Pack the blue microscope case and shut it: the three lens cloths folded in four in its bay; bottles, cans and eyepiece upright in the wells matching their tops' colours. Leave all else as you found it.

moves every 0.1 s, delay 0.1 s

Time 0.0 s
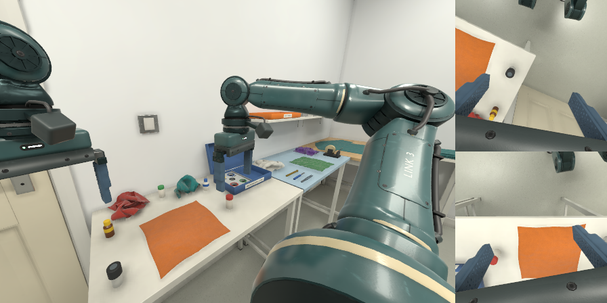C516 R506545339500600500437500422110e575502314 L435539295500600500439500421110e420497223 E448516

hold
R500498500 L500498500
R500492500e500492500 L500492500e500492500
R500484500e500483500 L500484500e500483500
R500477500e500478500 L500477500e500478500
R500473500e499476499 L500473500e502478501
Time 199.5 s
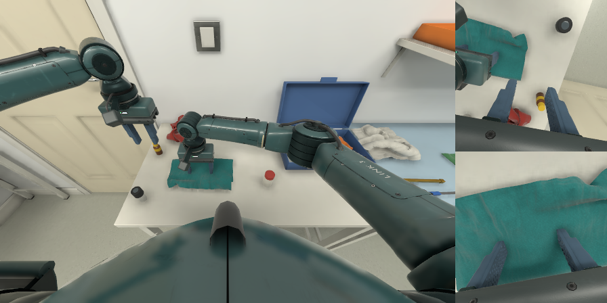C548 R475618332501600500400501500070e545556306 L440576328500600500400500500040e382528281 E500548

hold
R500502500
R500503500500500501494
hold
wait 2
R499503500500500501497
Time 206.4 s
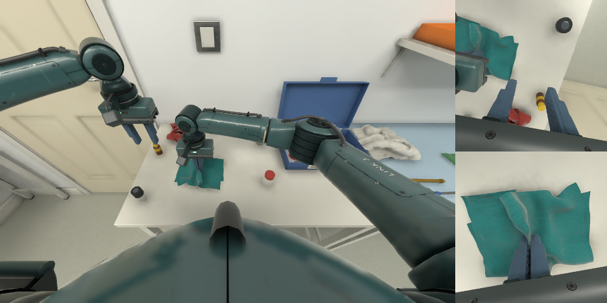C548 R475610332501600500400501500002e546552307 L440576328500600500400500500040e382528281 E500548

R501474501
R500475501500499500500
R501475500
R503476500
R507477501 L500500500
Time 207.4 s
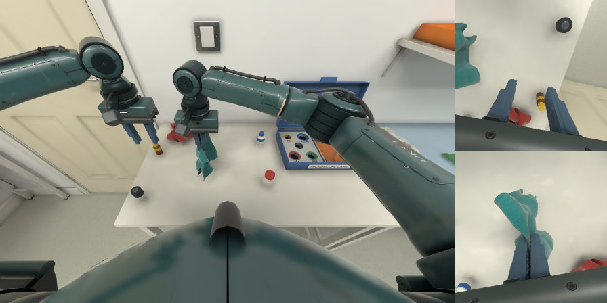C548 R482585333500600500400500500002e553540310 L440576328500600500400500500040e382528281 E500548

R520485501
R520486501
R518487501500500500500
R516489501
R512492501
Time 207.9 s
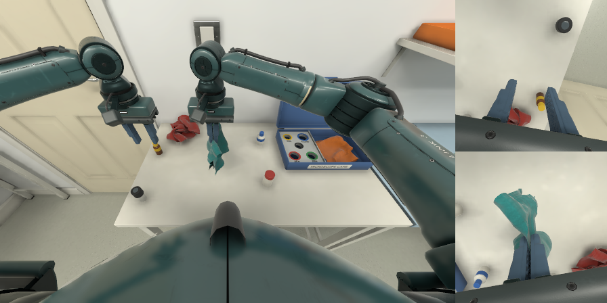C548 R491577333500600500400500500002e563537310 L440576328500600500400500500040e382528281 E500548

R508494500
R504496500
hold
hold
hold
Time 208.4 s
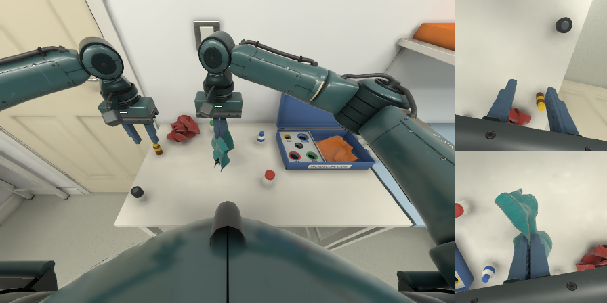C548 R495575333500600500400500500002e565536310 L440576328500600500400500500040e382528281 E500548

hold
hold
hold
hold
hold
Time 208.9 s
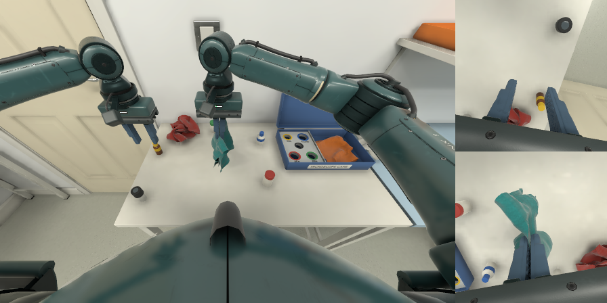C548 R495575333500600500400500500002e564536310 L440576328500600500400500500040e382528281 E500548

hold
R505499502
R511497505
R519495508
R524494510
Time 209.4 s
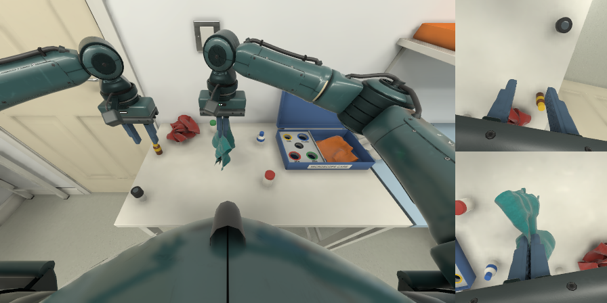C548 R500573336500600500400500500002e568536309 L440576328500600500400500500040e382528281 E500548

R525493511e520490496 Le500499500
R525493511e519484496
R525495512e519487495
R525497513e516496496
R524498515
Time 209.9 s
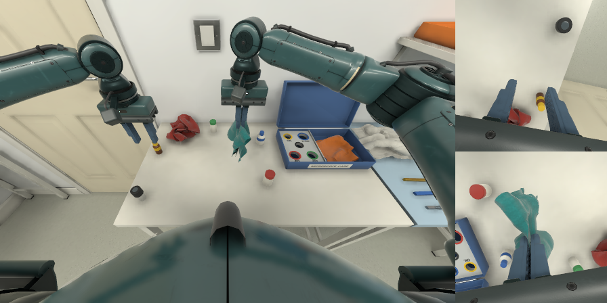C548 R513570341500600499400500500002e578531307 L440576328500600500400500500040e382528281 E500548

R524499515
R524500515
R524499516501500500500
R521499514
R518500512
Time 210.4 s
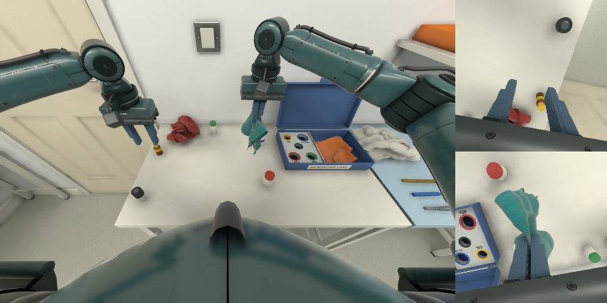C548 R525571349499600500400499500002e584532305 L440577328500600500400500500040e382528281 E500548

R514500509
R510500506
R505500503
hold
hold
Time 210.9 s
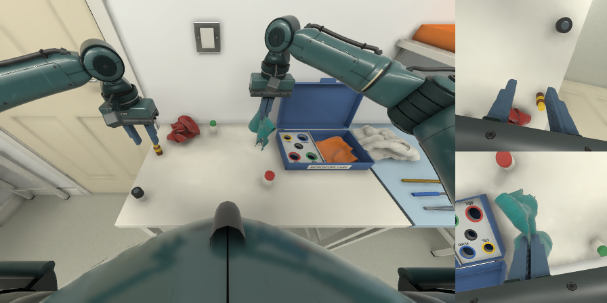C548 R530571352500600500400500500002e586532304 L440577328500600500400500500040e382528281 E500548

hold
hold
hold
B500498500
B501494500
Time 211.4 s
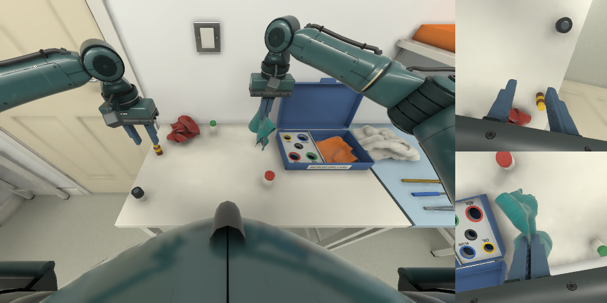C548 R530571352500600500400500500002e586532304 L440577328500600500400500500040e382528281 E500548

B502488500
B503481500
B504475499
B505471499
B506468500
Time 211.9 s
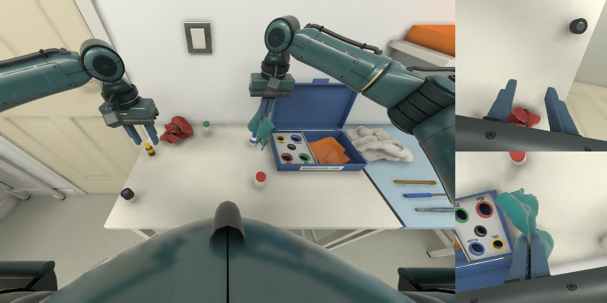C548 R530571352500600500400500500002e586532304 L440577328500600500400500500040e382528281 E500548

B506466500
B506465500
B505465499
B505467499
B505471499
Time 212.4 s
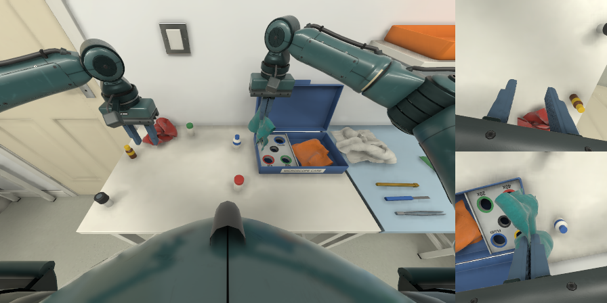C548 R530571352500600500400500500002e586532304 L440577328500600500400500500040e382528281 E500548

B504476500
B503482500
B502488500
B501494500
L499500500
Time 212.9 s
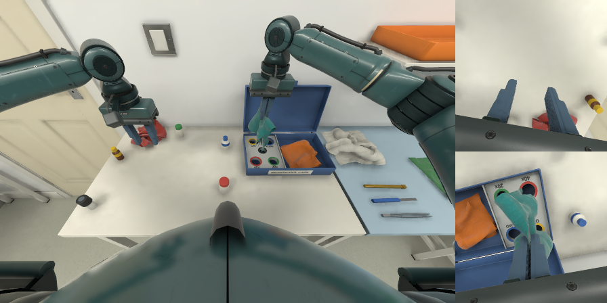C548 R530571352499600500400499500002e586532304 L440577328500600500400500500040e382528281 E500548

hold
hold
hold
hold
hold
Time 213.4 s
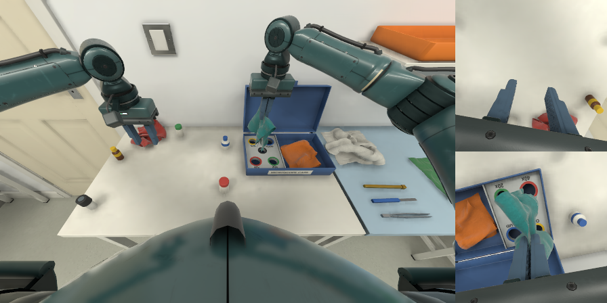C548 R530571352500600500400500500002e586532304 L440577328500600500400500500040e382528281 E500548

hold
hold
hold
hold
hold
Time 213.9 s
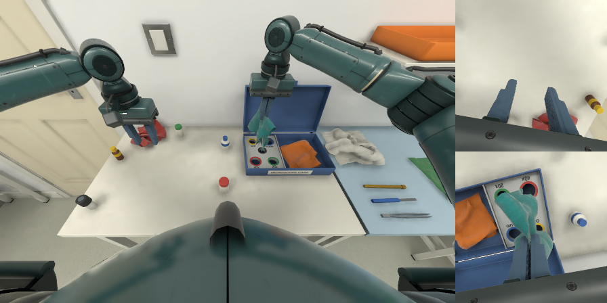C548 R530571352500600500400500500002e586532304 L440577328500600500400500500040e382528281 E500548

hold
hold
hold
R503503500
R508506500
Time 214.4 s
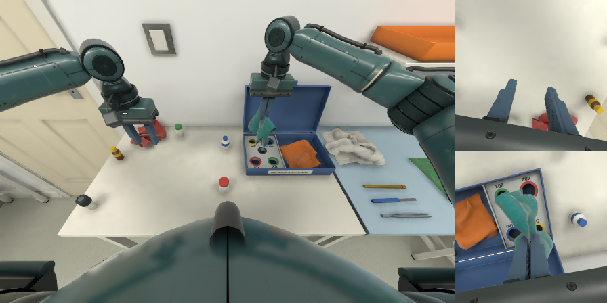C548 R530571352500600500400500500002e586532304 L440577328500600500400500500040e382528281 E500548

R513510500
R515513500
R516514500
R516514501
R517514501500500502500
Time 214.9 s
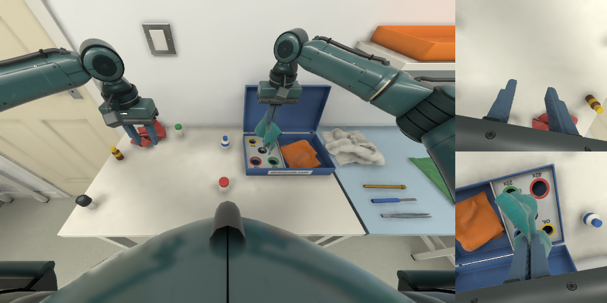C548 R538578352500600500400500500002e592536301 L440577328500600500400500500040e382528281 E500548

R517513500500500503500
R517513500501500504500
R517513500501500504500
R517513500500500505500
R517513500500500505500
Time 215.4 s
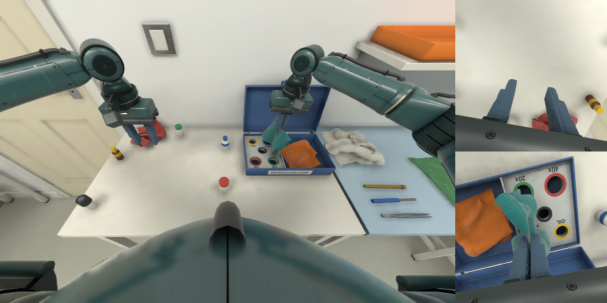C548 R547585352492600500400492500002e601541296 L440577328500600500400500500040e382528281 E500548

R517513500500500505500
R517513500500500505500
R518513500500500505500
R518512501500500506500
R518512501500500507500
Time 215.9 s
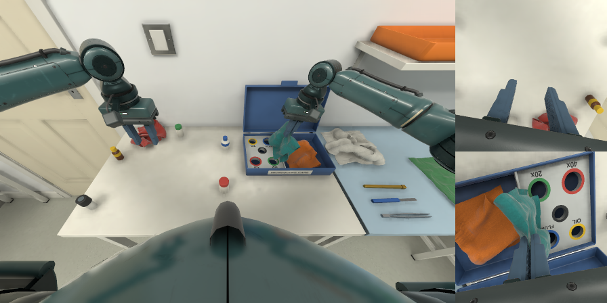C548 R556592352482598500402482500002e608545290 L440577328500600500400500500040e382528281 E500548

R518512500500500507500e512504488
R516511500500501506500e511501489
R514509500500501505500e508503491
R510507500500500504500
R507504500500500503500
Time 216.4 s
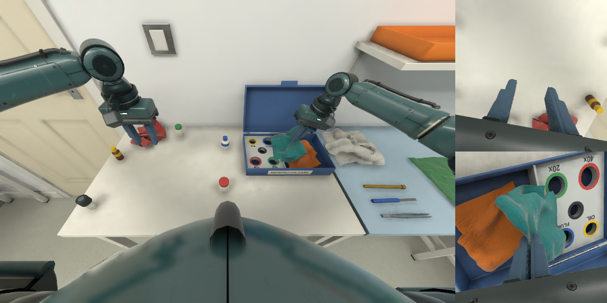C548 R565598352471596500404471500002e613547284 L440577328500600500400500500040e382528281 E500548

R504502500
hold
hold
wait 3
R502502500500500501500
R505503500500500503500
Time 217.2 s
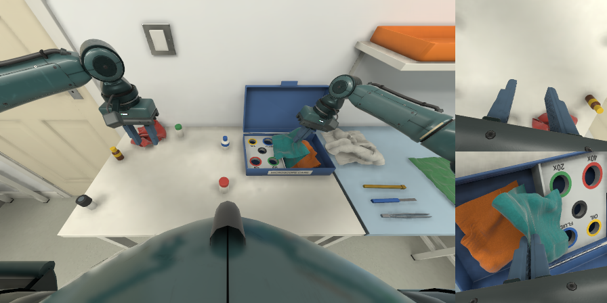C548 R565598352471596500404471500002e614548283 L440577328500600500400500500040e382528281 E500548

R509505500500500504500
R512506501500500505500
R513508501500500505500
R512508500500500505500
R512507500500500504500
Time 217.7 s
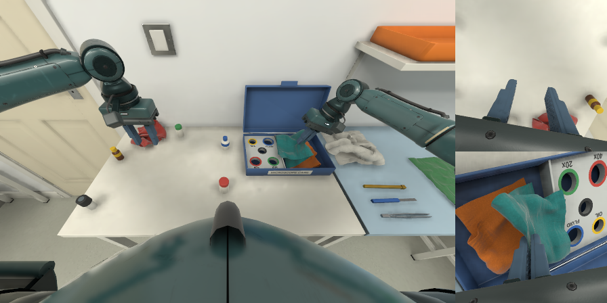C548 R571602352463593500407463500002e616550280 L440577328500600500400500500040e382528281 E500548

R512507500500500505500
R513507500500500505500
R513508500500500504500
R512508500500500504500
R511508500500500504500
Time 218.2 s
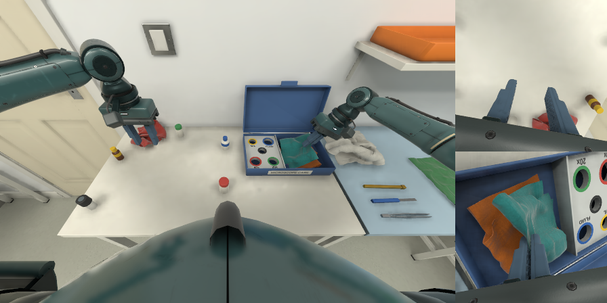C548 R578606352455589500411455500002e617552278 L440577328500600500400500500040e382528281 E500548

R510508500500500504500
R509506500500500503500
R507505500500500502500
R505504500500500502500
hold
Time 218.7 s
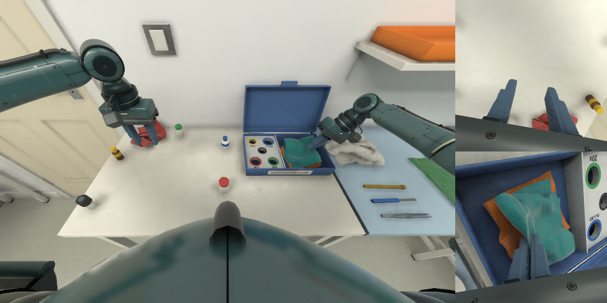C548 R582609352450587500413450500002e617554277 L440577328500600500400500500040e382528281 E500548

hold
hold
hold
R501502500
R502505500
R502507500
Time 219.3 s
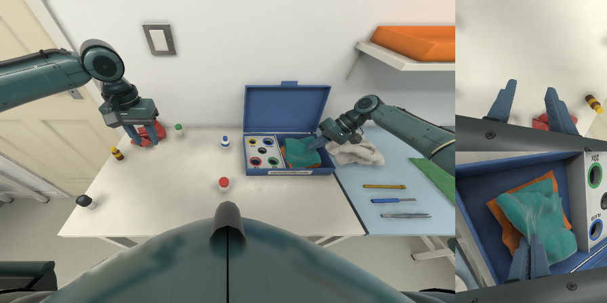C548 R583610352450587500413450500002e617554277 L440577328500600500400500500040e382528281 E500548

R502506500
R501504500
hold
hold
hold
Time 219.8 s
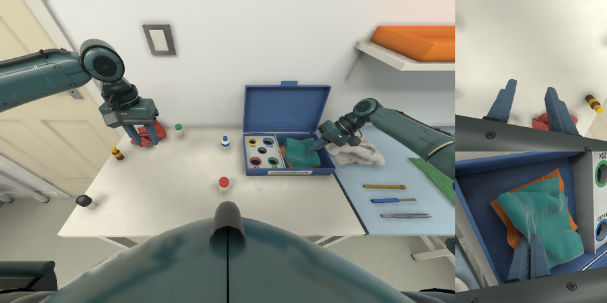C548 R583612352450587500413450500002e616555277 L440577328500600500400500500040e382528281 E500548

R500500500500500500519
hold
hold
hold
hold
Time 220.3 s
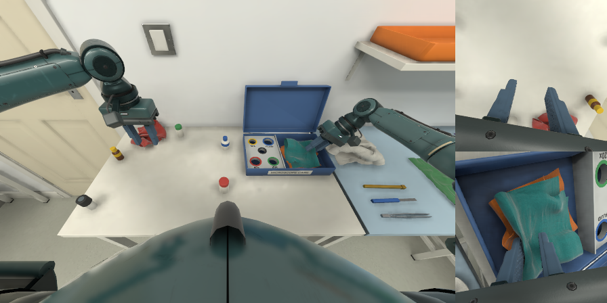C548 R583612352450587500413450500021e616555277 L440577328500600500400500500040e382528281 E500548

hold
R501498500
R503495500
R505491500
R507489500
R507488500
R508487500
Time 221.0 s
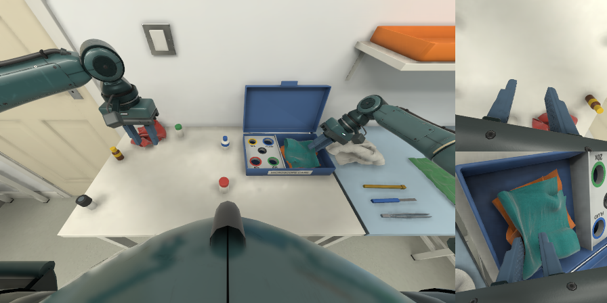C548 R585608352450587500413450500021e617553277 L440577328500600500400500500040e382528281 E500548

R508486500
R508487500
R506491500
hold
R500499500
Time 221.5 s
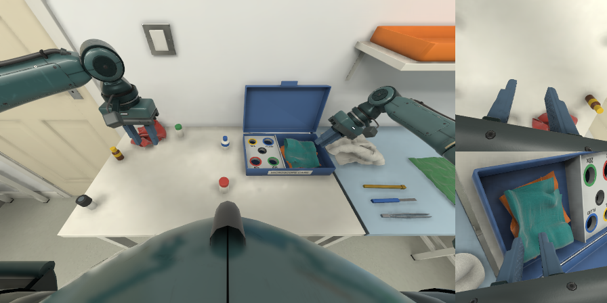C548 R589602352450587500413450500021e618551277 L440577328500600500400500500040e382528281 E500548

hold
hold
R499499499502501498500 L499501503501500500500
R497499496504501496500 L497503508502500500503
R495498493507502494500e513493484 L495505512502500500500
R494497492509502493500e515491479 L495506515503500500500
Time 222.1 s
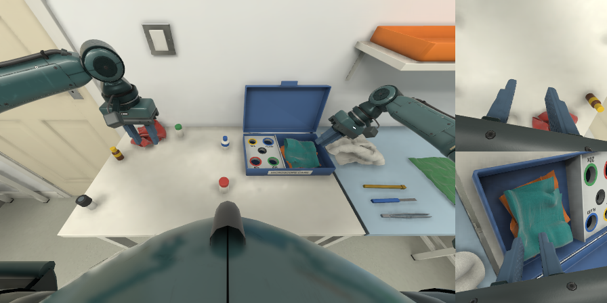C548 R588602351453588504412453499021e621550272 L439578331500600502400500500043e382529282 E500548

R494496491510503492500 L494507516504500500500
R492496490509503492500 L494507517504500500503
R490495490507502492500 L494507517504500500500
R487494491504501491500 L494507517504500500500
R482493491499501490500 L494507517504500500500
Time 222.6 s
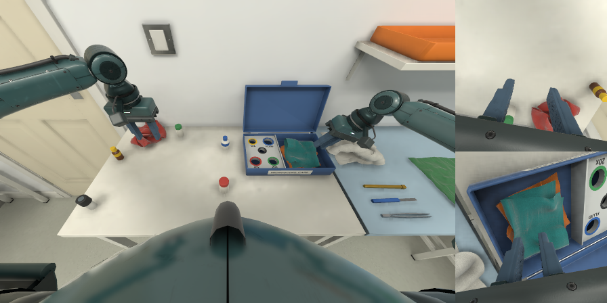C548 R584599346468593520405468497021e627546264 L436581339500600508400500500046e382531282 E500548

R478492491496500489500 L494507517504500500504
R477491490494500489500 L494507517503500500500
R477491490494500489500 L494508516503500500500
R475491490495500491500 L494509516504500500500
R474490490495500493503 L494509516504500500503
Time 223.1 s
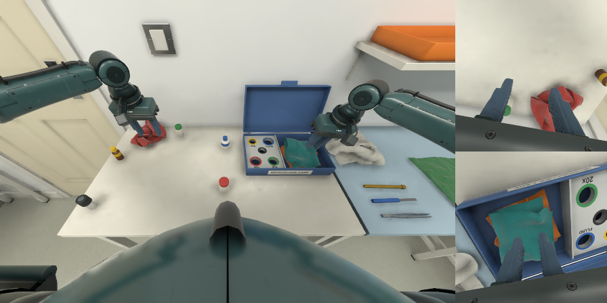C548 R572595341487598513401487499021e622545273 L432585348500599514400500500050e383533284 E500548

R474489489496500496500 L495509515503500500500
R473489489497500498500 L495509515503500500500
R472489489497500498500 L495510515503500500500
R472488489497500498500e487494517 L495510515503500500503
R472488489497500498500 L494510516503500500500
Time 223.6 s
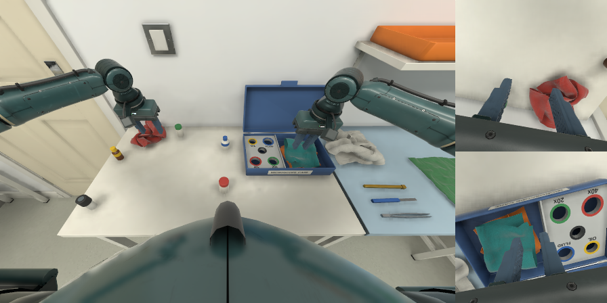C548 R558589335495600507400495500024e615544282 L429591357500598520400500500056e385535286 E500548

R473488489497500498504 L495510516503500500500
R472489489497500498500 L495510515503500500500
R473489490498499498503 L495509515504500500503e503502503
R476489490498499498500 L495508514503500500500e503499503
R479491491498500499500 L496507512502500500500e504501504
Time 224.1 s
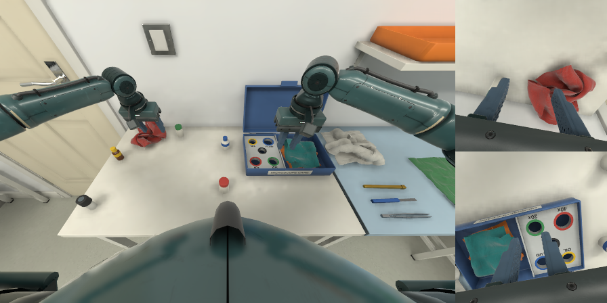C548 R543583330499600503400499500029e607542291 L426596365500597525400500500059e387537288 E500548

R484493494498500499500 L497506509502500500500
R489495496 L498503506
R494498497499500500500 L499502503
hold
L500500500
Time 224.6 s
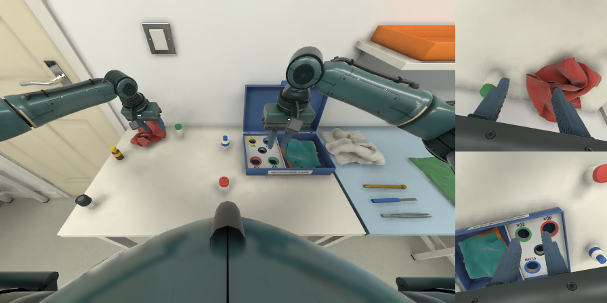C548 R536579327500600500400500500029e603541295 L425598368500596527400500500059e388537289 E500548

hold
hold
hold
L499501500502498498500
L498502501504496496495
L496504502505493494500
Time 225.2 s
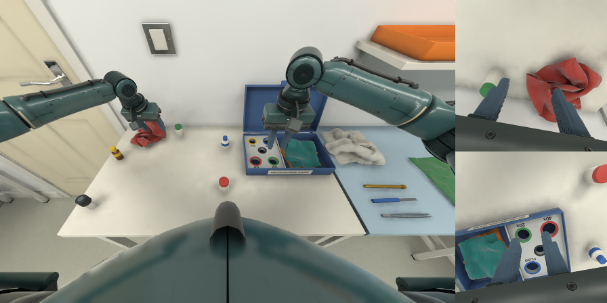C548 R537579327500600500400500500029e603541295 L425598368502595530400503497059e387538287 E500548

L496504502506491493491
L495505502507490492500
L495505502507491491487
L494505502507491491500
L494505502508490492494
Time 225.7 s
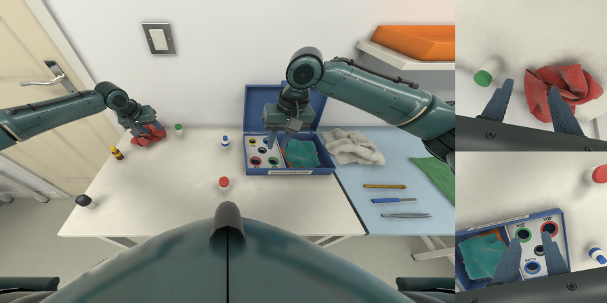C548 R537579327500600500400500500029e603541295 L422601370509590542404519482046e382541281 E500548

L495505502508490492500
L496505502507491492496
L495505502507491492500
L495505502507491491496
L495505502507490491500
